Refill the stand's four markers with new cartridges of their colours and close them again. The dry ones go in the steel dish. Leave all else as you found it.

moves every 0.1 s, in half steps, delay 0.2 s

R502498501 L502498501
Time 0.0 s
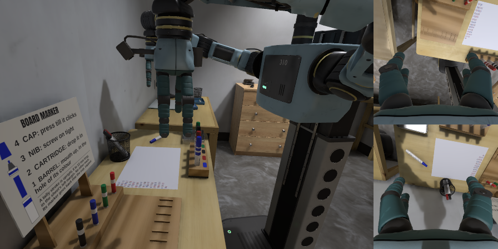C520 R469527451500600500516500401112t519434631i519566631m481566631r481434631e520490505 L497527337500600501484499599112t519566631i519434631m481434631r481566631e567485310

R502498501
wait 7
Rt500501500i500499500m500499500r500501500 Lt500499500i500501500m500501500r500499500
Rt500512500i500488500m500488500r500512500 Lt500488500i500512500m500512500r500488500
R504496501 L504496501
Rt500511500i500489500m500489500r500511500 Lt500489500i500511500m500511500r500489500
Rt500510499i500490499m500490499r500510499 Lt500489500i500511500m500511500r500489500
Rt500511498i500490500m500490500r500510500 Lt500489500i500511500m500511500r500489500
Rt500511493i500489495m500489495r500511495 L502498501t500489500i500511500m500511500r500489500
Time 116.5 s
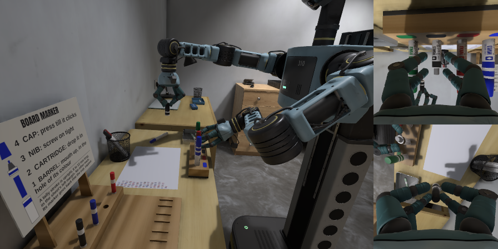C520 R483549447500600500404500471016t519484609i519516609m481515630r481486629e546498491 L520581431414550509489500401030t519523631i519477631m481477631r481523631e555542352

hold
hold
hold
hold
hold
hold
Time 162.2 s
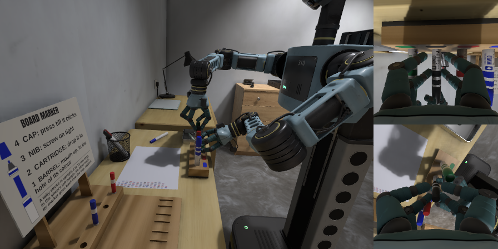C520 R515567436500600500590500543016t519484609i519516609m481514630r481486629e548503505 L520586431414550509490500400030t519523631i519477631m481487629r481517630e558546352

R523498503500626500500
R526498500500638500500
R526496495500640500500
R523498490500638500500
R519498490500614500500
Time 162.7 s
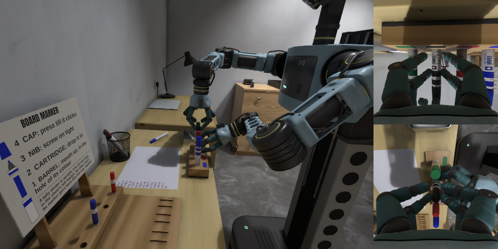C520 R518567436499600500597501478016t519484609i519516609m481514630r481486629e548501506 L520586431414550509490500400030t519523631i519477631m481487629r481517630e558546352

R513498490500588500500
R509498493498568499500
R507498492498560499500
R507498492500556500500
R506498491500556500500
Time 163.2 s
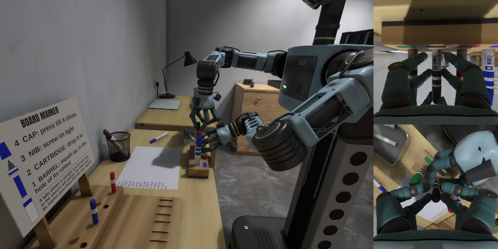C520 R521567435499600501562501422016t519484609i519516609m481515630r481486629e548500505 L520586431414550509490500401030t519523631i519477631m481487629r481517631e558546352

R506498491500556500500
R504498491500556500500
R504498491500554500500
R504498491499552502500
R502498494499538502500
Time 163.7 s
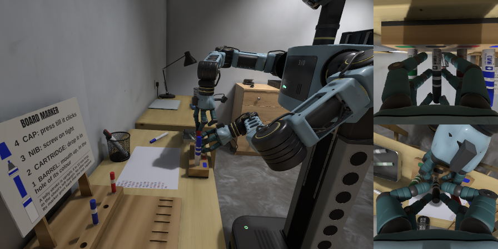C520 R522567433500600501527501404016t519484609i519516609m481514629r481486629e548500503 L520586431414550509490500401030t519523631i519477631m481487629r481518631e558546352

hold
hold
hold
hold
Rm500505500r500494500
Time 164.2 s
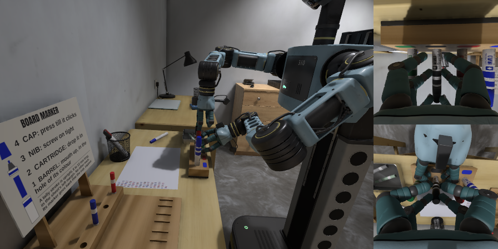C520 R522567432500600501503501400016t519484609i519516609m481514629r481487629e547500502 L519586431414550509490500401030t519523631i519477631m481487629r481518631e558546352

Rm500508499r500493499
Rm500506498r500494498
Rm500506498r500493498
Rm500505501r500494501
Rm500503502r500496503
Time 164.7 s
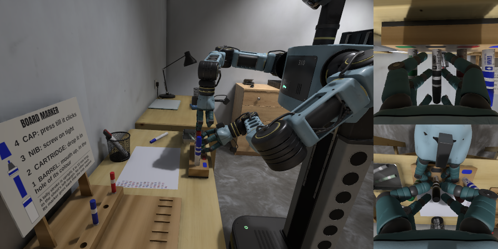C520 R522567432499600501503501400016t519484609i519516609m481520628r481482627e548500502 L520586431414550509490500401030t519523631i519477631m481487629r481517631e558546352

Rm500500503r500500503
Rm500499502r500500503
hold
hold
Lm500492499r500507500
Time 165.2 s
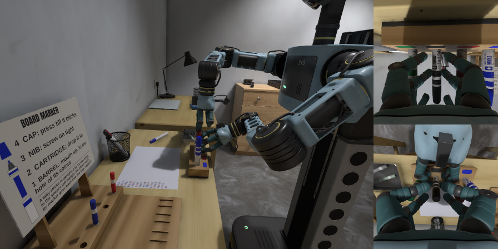C520 R522567432499600501503501400016t519484609i519516609m481523630r481477631e548500502 L520586431414550509490500400030t519523631i519477631m481487629r481517631e558546352

Lm500494498r500510500
Lm500494498r500509499
Lm500491500r500506500
Lm500494502r500499500
Lm500497503
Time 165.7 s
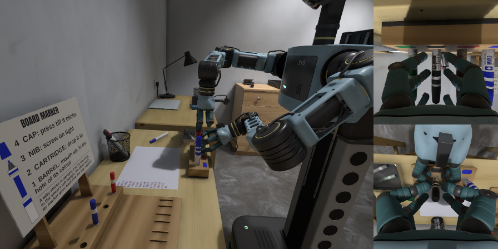C520 R522567432499600501503501400016t519484609i519516609m481522631r481477631e548500502 L520586431414550509490500400030t519523631i519477631m481481627r481525630e558546352

Lm500500503r500497501
hold
hold
Lr500499500
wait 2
R503488499 L513500499
R503476499 L524498499
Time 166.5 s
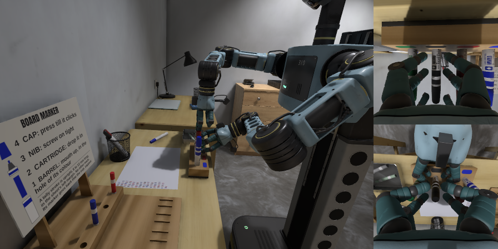C520 R522567432499600501503501400016t519484609i519516609m481522631r481477631e548500502 L520586431414550509490500400030t519523631i519477631m481477631r481523631e558546352

R500464496 L536498495
R498458488500502500500 L542496491500496500500
R497462471498504499500 L541492473500492500500
R498468452498506499500 L532486457500488500500
R498478439 L520482444500488500500
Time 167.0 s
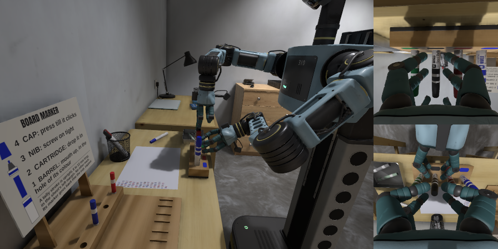C520 R521562431499600501502501400016t519484609i519516609m481522631r481477631e548498502 L525586430414550508491500400030t519523631i519477631m481477631r481523631e559547352

R501488438500504500500 L512484442500488500500
R502494451500504500500 L506488453499490502500
R503498467 L502492468
L500496483
hold
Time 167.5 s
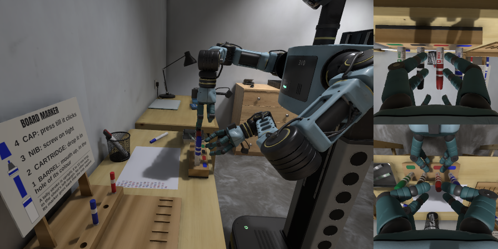C520 R521558419500600501499501400016t519484609i519516609m481522631r481477631e546497491 L529583419413550501498500400030t519523631i519477631m481477631r481523631e562547345

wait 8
R501500503
hold
hold
hold
hold
hold
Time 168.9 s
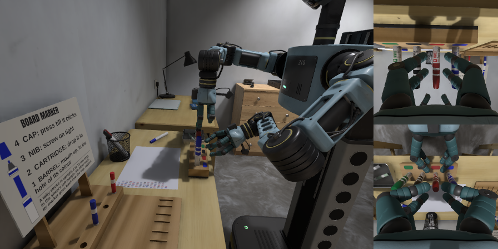C520 R521559419500600500499500400016t519484609i519516609m481522631r481477631e546497491 L529583418413550501499500400030t519523631i519477631m481477631r481523631e562547344

R502508501 L491502501500498500500
R504520501500502500500 L480506501e493492501
R504536500 L465512501
R504544501 L456516502501498498500
R503540499 L459516501
R502528501 L470512501
R502516501
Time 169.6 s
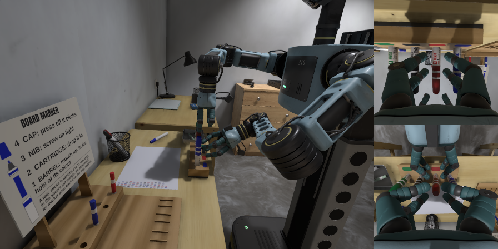C520 R521563419500600500498500400016t519484609i519516609m481522631r481477631e546499490 L524584418413550500500500400030t519523631i519477631m481477631r481523631e561546344

L494502500
hold
hold
hold
Rm500491500r500508500
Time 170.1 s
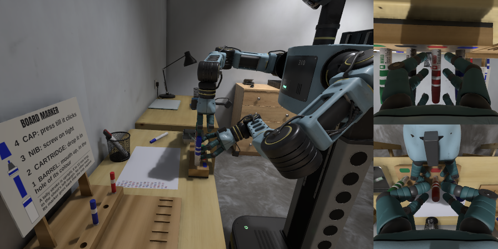C520 R521567419500600500498500400016t519484609i519516609m481522631r481477631e546501490 L520586418414550499501500400030t519523631i519477631m481477631r481523631e561545344

Rm500484495r500516495
Rm500484495r500516495
Rm500485494r500516494
Rm500485493r500515493
hold
Rr500515494
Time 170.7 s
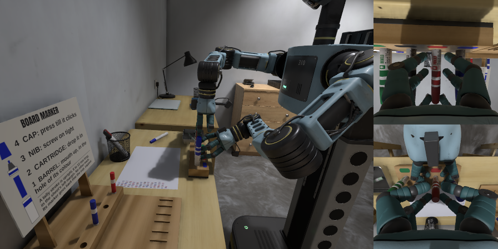C520 R521567419500600500498500400016t519484609i519516609m481514629r481485630e546501490 L520586418414550499501500400030t519523631i519477631m481477631r481523631e561545344

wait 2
Lm500508501r500491500
Lm500516495r500484495
Lm500516495r500484495
Lm500516494r500484494
Lm500515494r500485494
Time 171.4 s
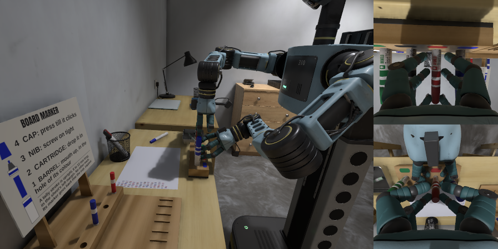C520 R521567419500600500498500400016t519484609i519516609m481514629r481485630e546501490 L520586418414550499501500400030t519523631i519477631m481484630r481516631e561545344

hold
Lr500485494
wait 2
R503500503500482500500
R501498507500466500500
R503498510500450500500
R500498511500446500500
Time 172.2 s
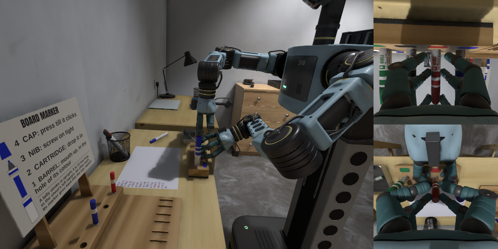C520 R521567419500600500505500400016t519484609i519516609m481514629r481485630e546501490 L519586418414550499501500400030t519523631i519477631m481485630r481516630e561545344

R500500511500444500500
R498500510500444500500
R498500510497444501500
R499500508497446501500
R499498508500446500500
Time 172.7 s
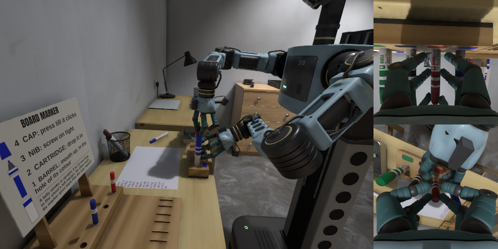C520 R521567421500600500539500408016t519484609i519516609m481514629r481485630e546502492 L520586418414550499501500400030t519523631i519477631m481485630r481515630e561545344

R496498509500440500500
R491498512500416500500
R487500512499388502500
R482500512499366502500
R479500509499356502500
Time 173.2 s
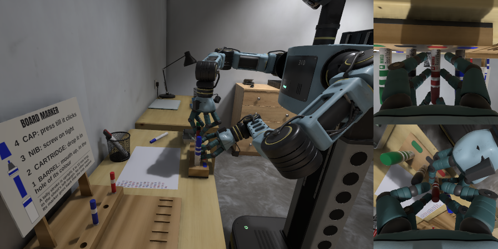C520 R519567422501600500576499435016t519484609i519516609m481514629r481485630e546502494 L520586418414550499501500400030t519523631i519477631m481485630r481515630e561545344

R477498504500352500500
R477498499500352500500
R479498494499352502500
R481500488497352501500
R483498484497352501500
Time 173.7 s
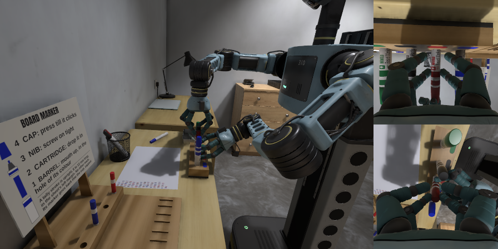C520 R515567424501600500595499530016t519484609i519516609m481514629r481485630e546504493 L519586418414550499501500400030t519523631i519477631m481485630r481515630e561545344

R486498481497352501500
R491498479499352502500
R496498477499352502500
R501498475499352502500
R506498474497352501500
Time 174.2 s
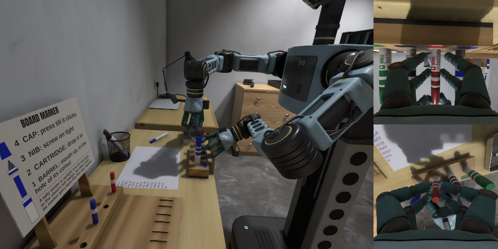C520 R511567419502600500512499599016t519484609i519516609m481514629r481485630e546505487 L519586418414550499501500400030t519523631i519477631m481485630r481515630e561545344

R511498477497352501500
R516498481497352501500
R521498485497352501500
R524498488497352501500
R526500493499354502500
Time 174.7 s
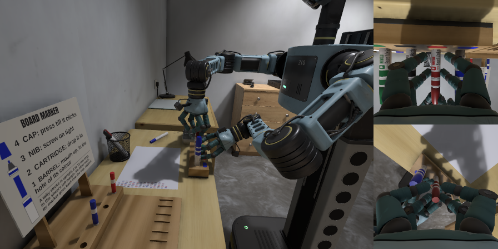C520 R513567415501600501420500560016t519484609i519516609m481514629r481485630e546506483 L520586418414550499501500400030t519523631i519477631m481485630r481515630e561545344

R527500498500354500500
R527500502500354500500
R525498508500352500500
R525498512500352500500
R521498517500360500500
